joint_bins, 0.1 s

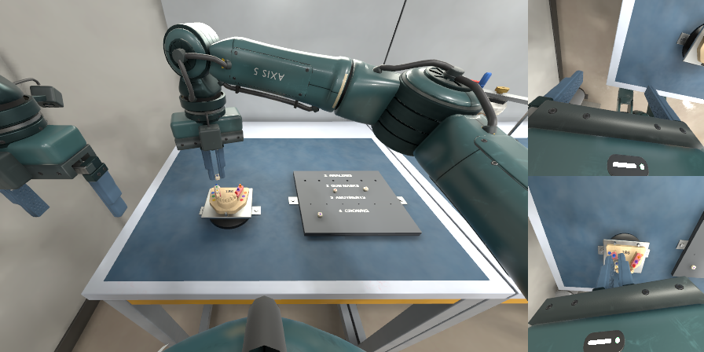R joints 102 -4 -83 73 -80 99 -119, 430 97 95, -1 1 -100, 30 -95 -1, 9. L joints -7 125 26 128 -53 81 -134, 311 277 124, 0 0 -100, 0 -100 0, 110. Torso joints 271. Base. Head 0 40. Camera 114 0 348, 77 0 -64, 0 -100 0

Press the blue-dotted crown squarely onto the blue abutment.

127 128 127 128 127 127 128 1 128 128 128 128 128 128 128 255 128 128 128 128 128 128
